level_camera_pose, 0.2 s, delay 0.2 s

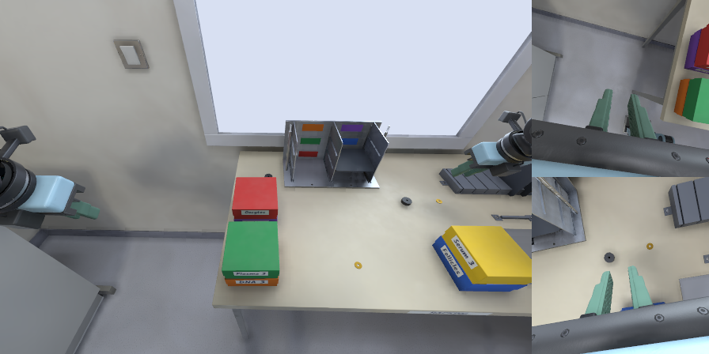R 540 393 428, -1 91 42, 100 1 1, 24. L -344 325 240, 0 93 38, 100 0 -1, 24. Base. Head 0 44. Camera 593, 0 69 72, 100 0 0
R635598357499591542600501501024 L414581310500593538600500499024 B500500500 E500500

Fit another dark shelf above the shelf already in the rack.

R636598357499591542600501501024 B511466499 E499500
